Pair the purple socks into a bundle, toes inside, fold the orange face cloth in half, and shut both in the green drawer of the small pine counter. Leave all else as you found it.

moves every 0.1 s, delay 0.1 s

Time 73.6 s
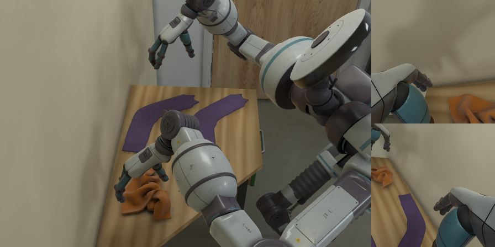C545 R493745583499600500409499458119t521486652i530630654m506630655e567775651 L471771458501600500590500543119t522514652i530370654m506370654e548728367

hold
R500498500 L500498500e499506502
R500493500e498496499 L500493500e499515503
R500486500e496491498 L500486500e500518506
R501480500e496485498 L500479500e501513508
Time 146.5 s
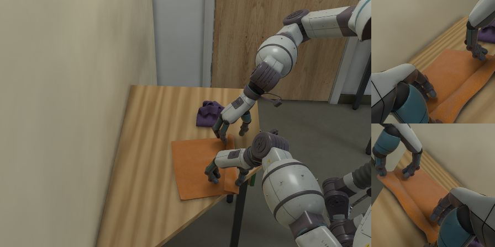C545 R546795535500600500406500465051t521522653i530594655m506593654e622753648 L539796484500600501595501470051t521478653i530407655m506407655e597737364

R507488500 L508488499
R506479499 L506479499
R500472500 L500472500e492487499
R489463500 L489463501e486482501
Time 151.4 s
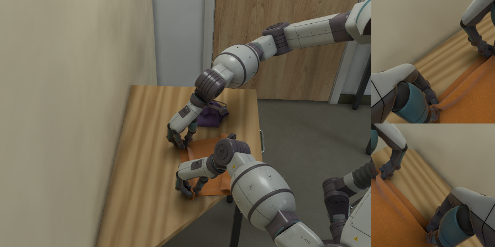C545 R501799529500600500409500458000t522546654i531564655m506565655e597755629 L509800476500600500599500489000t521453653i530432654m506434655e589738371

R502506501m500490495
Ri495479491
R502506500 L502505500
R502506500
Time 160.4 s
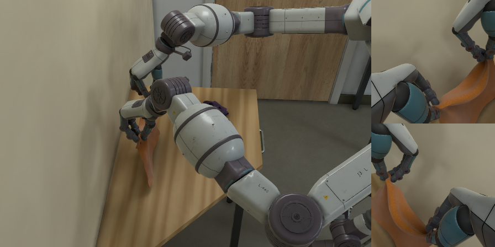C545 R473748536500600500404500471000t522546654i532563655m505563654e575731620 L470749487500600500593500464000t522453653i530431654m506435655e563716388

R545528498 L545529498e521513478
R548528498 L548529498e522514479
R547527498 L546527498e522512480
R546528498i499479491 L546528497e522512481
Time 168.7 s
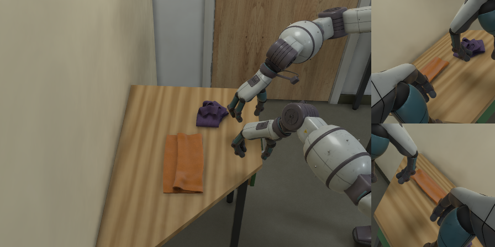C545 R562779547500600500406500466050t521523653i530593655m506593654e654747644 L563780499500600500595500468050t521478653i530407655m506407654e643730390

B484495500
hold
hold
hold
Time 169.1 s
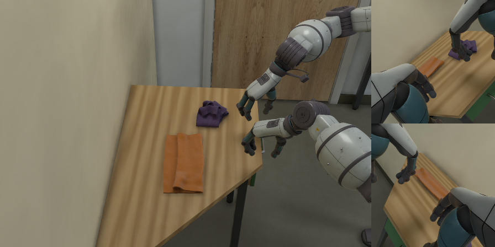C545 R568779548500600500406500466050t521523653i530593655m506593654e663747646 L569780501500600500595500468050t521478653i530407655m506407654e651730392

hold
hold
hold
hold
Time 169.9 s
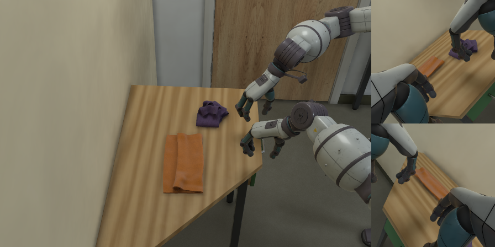C545 R567780548500600500406500466050t521523653i530593655m506593654e662747646 L568781501500600500595500468050t521478653i530407655m506407654e651730392

R535503509497508513500t500505500i500495500m500496500 Lt500504500i500496500m500496500
R545505512496510516500m500495500 Lt500507500i500492500m500493500
R545503512496510517500t500507499m500498499 Lt500510500i500490500m500490500
R544506511497510517500t500501500m500499500e550518521 Lt500511500i500489500m500489500
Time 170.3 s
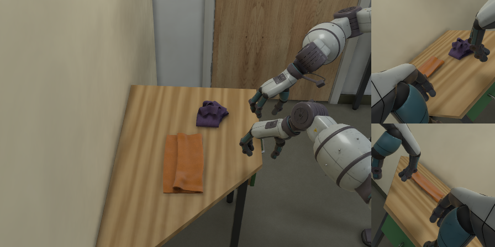C545 R580781552483598497404482477042t521527653i530589655m506589654e675752654 L569781501500600500595500468060t521482653i530401655m506402655e651730392

R542508509497510517500t500503499i500497499m500499500e549518516 L498500502t500511500i500489500m500489500
R539513507497510517500t501509499i500492499m500496500e549522509 L489496518500499500500t500511500i500489500m500489500
R535520506498509517500t500499500i500499500m500501500e550526503 L480492535500498500500t500511500i500489500m500489500
R529529505499508518500i500503501m500500501e550529496 L475490545t500512500i500489500m500489500
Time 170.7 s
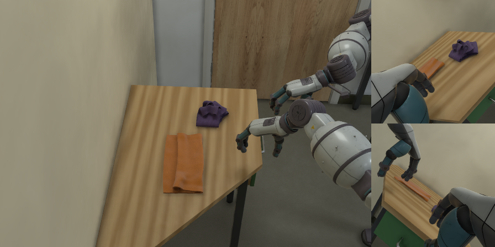C545 R594783554462592496408461489035t522531652i530585654m506588654e695760660 L567780503500600500595500469085t521494654i530389655m506389655e649730394

R525537502499508519500e549530491 L474490546499498500500t500512500i500490500m500489500
R522542499500507519500 L475490545500498501500t500511499i500493500m500489500
R518543498500507519500 L475490545500498501500t500508499i500495500m500491500
R509544498500506518500e533528478 L475492545500498501500i500495499
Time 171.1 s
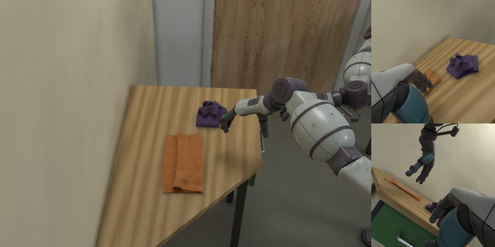C545 R604798556437577501423437500039t521528653i530588655m506588655e715772657 L555775524500600500596500472117t521511653i530374655m506373655e636731412

R499545499500504518500e521523478 L474496546e477496547
R486544500501502517500e507519478 L474500546500499501500e480496547
R477542500501500515500e497517477 L474504545t500501500e483498548
R470537501501500514500e488516476 L474505545e486499550
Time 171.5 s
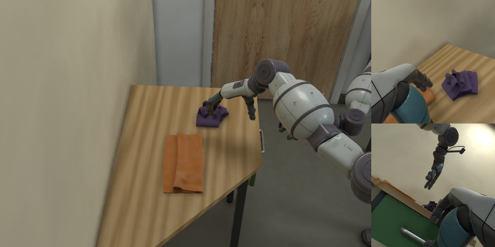C545 R602815556420559505441420503039t521528653i530588655m506588655e724782648 L545774543501600500596499474119t521514651i530370654m506370655e626730433

R468532502501500513500e483514476 L475507544e488498550
R469522502500500508500e481509481 L477511542e491499548
R471513502e482505487 L479517537e495502543
R471505501500500500500e482502491 L486520525
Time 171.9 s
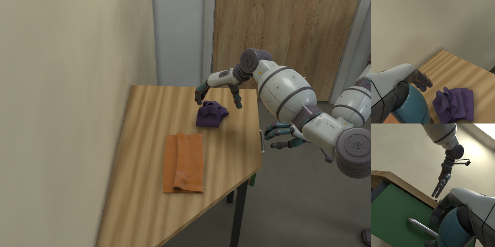C545 R588826556412547505454411503039t521528653i530588655m506588655e718787639 L534778561501600500596499474119t521514652i530370654m506370655e621729454

R474502501 L493522513
R483499500 L497523504
L499524500
L500525500
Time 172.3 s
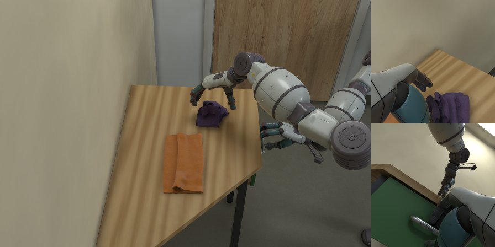C545 R580827557412547505453412503038t521528653i529586654m506588655e712788635 L531787566500600500597500474119t521514652i530370654m506370655e621731463

L500525501
R499500501i501503500 L500524500
L500523500e503507502
Rm500501499 L500514499
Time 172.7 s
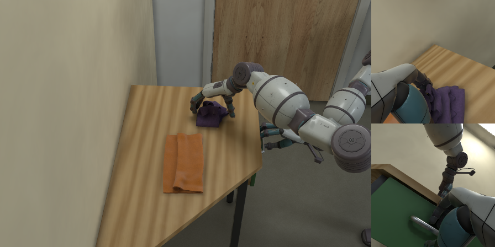C545 R580827557412547505453412503039t521528653i530587654m506588655e712788635 L532797567500600500597500474119t521514652i530370654m506370655e623737465

L499505500
Ri500504501
hold
hold
hold
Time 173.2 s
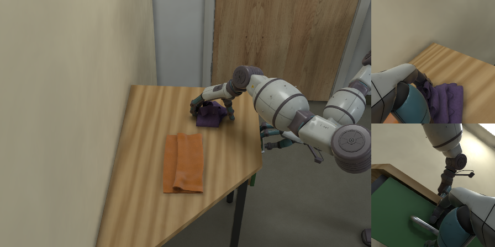C545 R580827557412547505453412503039t521528653i530587654m506588654e712788635 L531800567500600500597500474119t521514652i530370654m506370655e623737465

Ri500505501
L499501499
hold
hold
Ri500505501
hold
Ri500506501
hold
L500500500
hold
hold
Ri500507501
hold
hold
hold
Ri500507501
hold
hold
hold
Ri500508501
hold
hold
hold
hold
hold
Ri500508501
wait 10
Ri500509501
hold
hold
Ri501508501
hold
hold
hold
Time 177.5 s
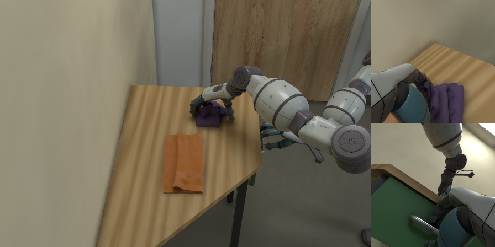C545 R580827557412547505453412502040t521528653i530588655m506588654e712788635 L531800566500600500597500474119t521514652i530370654m506370655e623737465

Ri500508501
hold
hold
hold
hold
hold
Ri500508501
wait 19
Ri500507501 L500489500500494500500t500495501i500505501m500503499
L500479500500488500500t500494502i500503501m500501500
L500476501500484500500t500490502i500505501m500502500
L500483501500482500500t500499500i500501500m500503500
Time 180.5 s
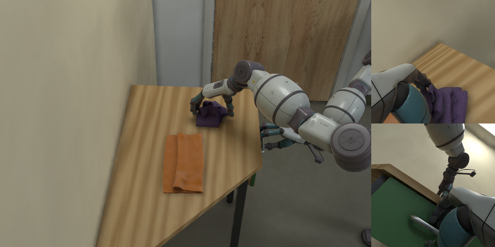C545 R580827557412547505453412502040t521528653i530588655m506588654e712788635 L531794566500600500599500485117t521510653i530374654m506371654e623736466

L500491501500482500500t500501500
L500496501499482500500e498496518
L500499500499481500500e499495519
L500498501499481501500
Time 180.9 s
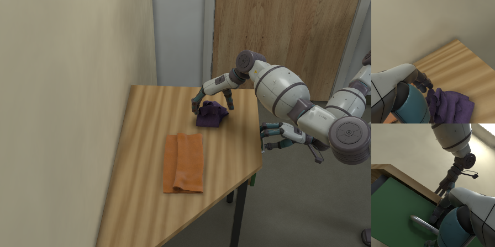C545 R580827557412547505453412502040t521528653i530588655m506588654e712788635 L531790566499600500599500511114t521509653i530375655m506374654e622735471

L500499500499482501500
L500500501499482500500
L500501500499481500500
L500501501499481501500
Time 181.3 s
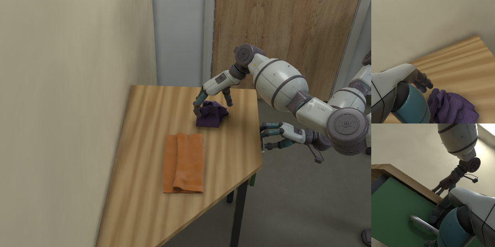C545 R580827557412547505453412502040t521528653i530588655m506588654e712788635 L531790566499600500593501537114t521509653i530375654m506375654e623734479

L500502501499482501500e499490524
L501502501499482500500e497483524
L500501500499482500500e496481525
L500502501499482500500e499483526
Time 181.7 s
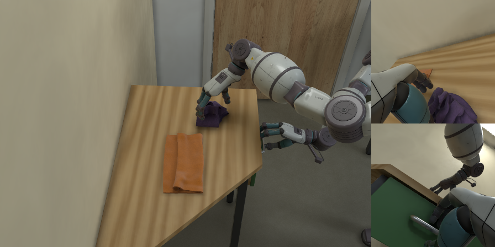C545 R580827557412547505453412502040t521528653i530588655m506588654e712788635 L531790566498600499580502560114t521509653i530375654m506375654e623731489

L500506501499483501500e501486527
L500511500499485500500e503488527
L499515500499487500500e505490526
L499515500500490500500e504493523
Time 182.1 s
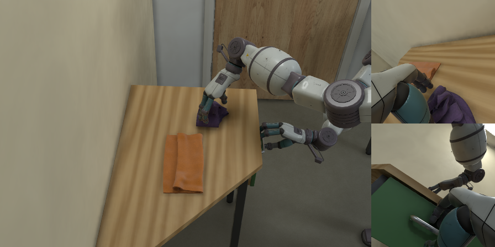C545 R580827557412547505453412502040t521528653i530588655m506588654e712788635 L531794566498600498563503577114t521509653i530375654m506375654e623725499

L500510501500494500500e503496514
L500504500
hold
hold
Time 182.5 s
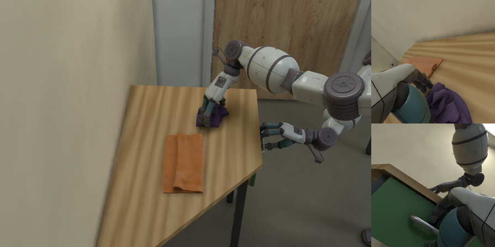C545 R580827557412547505453412502040t521528653i530588655m506588654e712788635 L531797566498600498557503582114t521509653i530375654m506375654e624723506

L499500499i500502500m500502500
L498500498t500496500i500506500m500506500
L497500497t500493500i500509500m500509500
L498500497t500490500i500510500m500510500
L498500497t500490499i500510500m500511500
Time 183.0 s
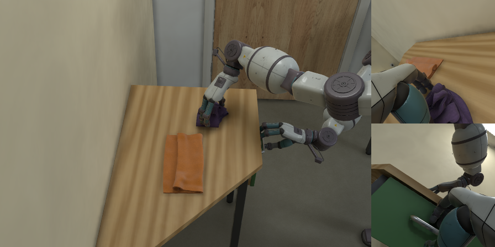C545 R580827557412547505453412502040t521528653i530588655m506588654e712788635 L531797566498600498558503582104t521505654i530381655m506380654e624723506

L498500498t500490500i500510500m500511500
L498500498t500490500i500505500m500505500
L498500498t500495500i500505500m500505500
L498500497t500497500i500504500m500504500
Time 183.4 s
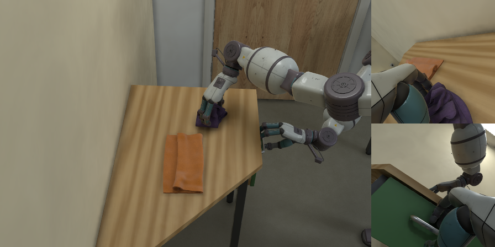C545 R580827557412547505453412502040t521528653i530588655m506588654e712788635 L530797565498600498558503582079t521493653i530393655m506393654e624723505

L498500497t500497500
L498500498t500490500i500506500m500503500
L498500498t501479498i500513499m500506499
L498500498t501476497i500515498m500508499
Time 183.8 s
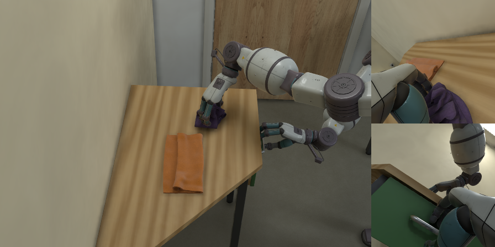C545 R580827557412547505453412502040t521528653i530588655m506588654e712788635 L529797564498600498558503582072t521489653i530397655m506396654e624723504

L498500497t501486498i500511499m500508499
L498500497t500495500i500506500m500508500
L498500497t499502501i500502501
Lt499503501m500504501
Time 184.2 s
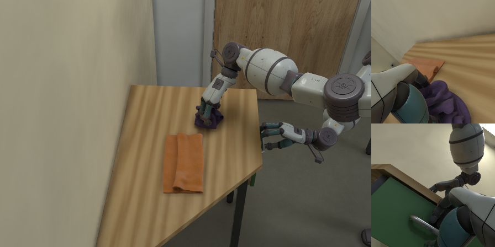C545 R580827557412547505453412502040t521528653i530588655m506588654e712788635 L528797563498600498558503582038t522467651i530412653m506406653e624723504

Lm500503501
Li500501500
Lm500502500
Lt500501501
Ri500506501
Lt500501500
L499500499t500505500i500495500m500496500
L498499498t500513501i500487501m500488501
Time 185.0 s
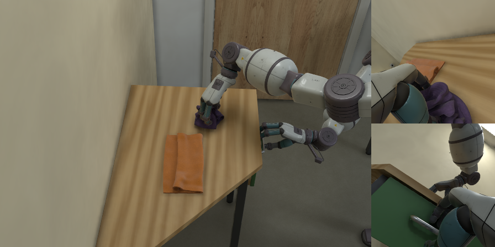C545 R580827557412547505453412502040t521528653i530588655m506588654e712788635 L528797562498600498558503582038t521471653i530414654m506412654e623723504

L497498497t500517500i500482500m500483500
L498498498t500514500i500486500
L498498498
L498498498
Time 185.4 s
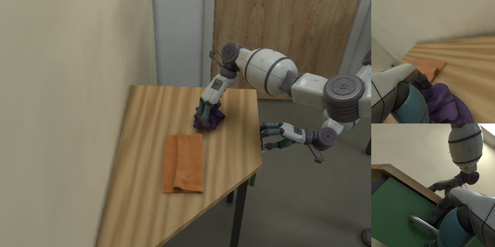C545 R580827557412547505453412502040t521528653i530588655m506588654e712788635 L527796561498600498557503582070t521487653i530397654m506396655e623723503

L498497498
L499496498
L499493498
L499489498
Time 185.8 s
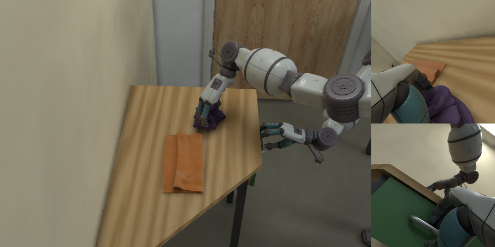C545 R580827557412547505453412502040t521528653i530588655m506588654e712788635 L527795561498600498558503582075t521490653i530394654m506394654e623722502

L499486499
L499487499
L499492499
hold
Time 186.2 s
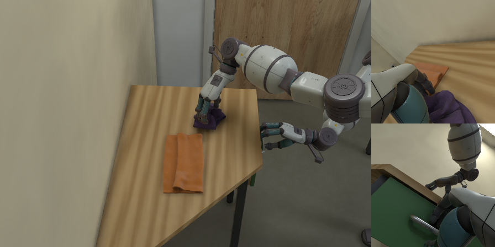C545 R580827557412547505453412502040t521528653i530588655m506588654e712788635 L526790560498600498558503582075t521490653i530394654m506394654e622720500

Ri500507501
hold
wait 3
L500501501t500495500i500503500m500503500
L501502502t500493500i500505500m500505500
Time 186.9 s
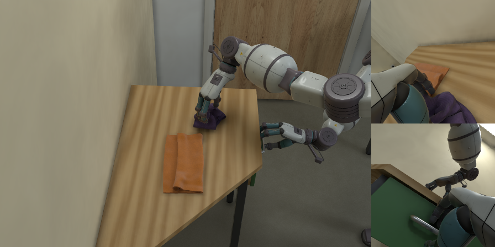C545 R580827557412547505453412502040t521528653i530588655m506588654e712788635 L526789560498600498558503582075t521490653i530394654m506394654e621720500

Ri501507501 L501503502i500505500m500505500
L501503501t500496500i500505500m500505500
L500503501t500497500i500505500m500505500
L501503501t500497500i500505500m500505500
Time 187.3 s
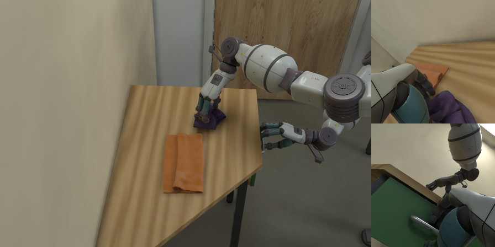C545 R580827557412547505453412502040t521528653i530588655m506588654e712788635 L527790560498600498558503582063t522483653i530400654m506400654e622720500

Ri500507501 L501503502t500497500i500505500m500505500
Lt500496500i500505500m500505500
L500501501t500496500i500505500m500505500
Lt500496500i500505500m500505500
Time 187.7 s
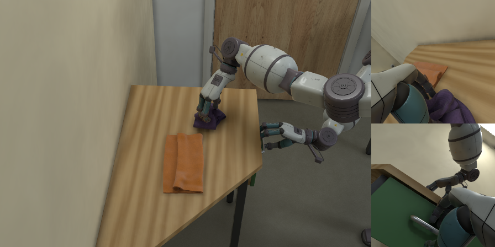C545 R580827557412547505453412502040t521528653i530588655m506588654e712788635 L527791561498600498558503582053t522480653i530406654m506406654e622721501

Lt500496500i500505500m500505500
Ri500507501 Lt500496500i500505500m500505500
Lt500496500i500505500m500505500
Lt500495500i500505500m500505500
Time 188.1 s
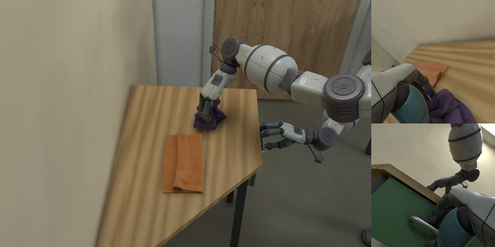C545 R580827557412547505453412502040t521528653i530588655m506588654e712788635 L527791561498600498558503582044t522476653i530412654m506411654e622721501

Lt500495500i500505500m500505500
Lt500495500i500505500m500505500
Lt500495500i500505500m500505500
Lt499495500i500505500m500505500
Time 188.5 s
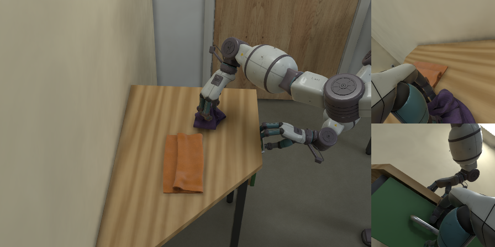C545 R580827557412547505453412502040t521528653i530588655m506588654e712788635 L527791561498600498558503582031t522470653i530419655m506419654e622721501

Lt499495500i500505500m500505500
Lt500495500i500505500m500505500
Lt500494500i500505500m500505500
Lt500494500i500505500m500505500
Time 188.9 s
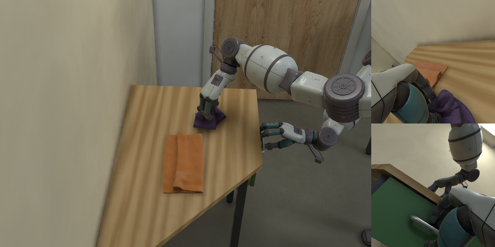C545 R580827557412547505453412502040t521528653i530588655m506588654e712788635 L527791561498600498558503582019t521464654i530425655m506425655e622721501

Lt500494500i500505500m500505500
Lt500494500i500506500m500505500
Lt500494500i500506500m500505500
L501500501t500493499i500507499m500506499
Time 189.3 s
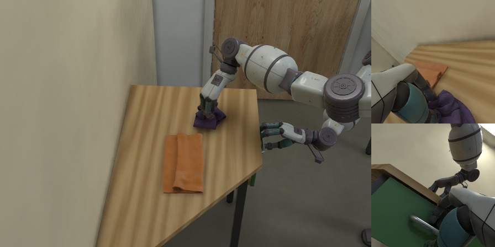C545 R580827557412547505453412502040t521528653i530588655m506588654e712788635 L527791561498600498558503582007t521458654i530430655m506431655e622721501

L504499506t500496499i500509499m500506500
L507497512i500504499m500506500
Ri500507501 L510497517t501490498i500507498m500502499
L511497519t502478494i499514495m500505496
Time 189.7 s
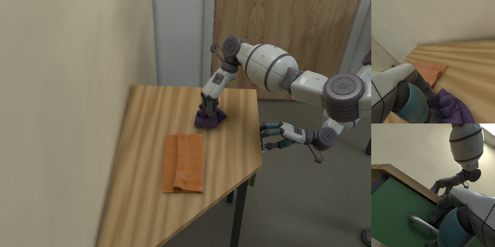C545 R580827557412547505453412502040t521528653i530588655m506588654e712788635 L529790563498600498557503582005t521459655i530433656m506435656e622721502

L511499520t503468489i499520492m501508495e504496516
L510501522t503466486i499523490m501511494
L510502521
Ri500508501 L510504519
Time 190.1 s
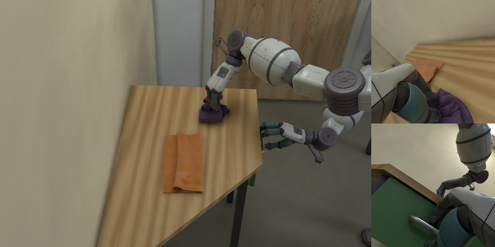C545 R580827557412547505453412502040t521528653i530588655m506588654e712788635 L533789572498600498558503582002t521456654i528433656m506435655e624720509

L509505517
L509506515
L506504509
L502502503
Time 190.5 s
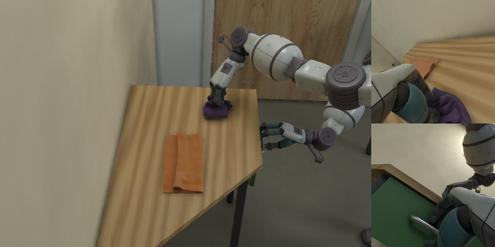C545 R580827557412547505453412502040t521528653i530588655m506588654e712788635 L537791578498600498558503582002t520456654i525432656m506436654e627720515

hold
hold
hold
R513493500t500501501i500502501m500499501 L498492492503499498500
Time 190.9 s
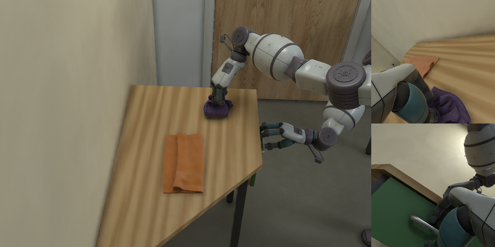C545 R580827557412547505453412502040t521528653i530588655m506588654e712788635 L538792580498600498558503582002t520456654i525432656m506436654e627721516

R527485501t500504500i500496500m500496500 L496484484506498496500e485490470
R533478504500498498500t500505500 L495481476508498494500e481485461
R529471509500496495500i500495499m500499500 L496483475509498493500e483484460
R523463518501493491500t501511498i500492498m500497499 L495487471510498493500e484487455
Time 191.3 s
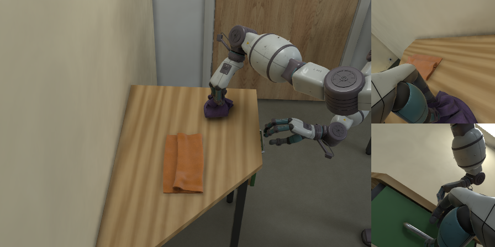C545 R590820558413549504451413502033t521531653i530585655m506585654e718786641 L537786574504600506556493583002t520457654i525433656m506436654e623718506

R518456524501489488500t500501500i500498500m500498500e508452557 L495491469512499492500e486488451
R515452527501487487500t500505499i500496500e502440561 L495496466513500491500t505466487e489491449
R511452527501487487500t499496501i500502501m500500501e499433558 L495500466513500491500e493498453
R501457527501487487500e494432550 L496506468511500492500e497506460
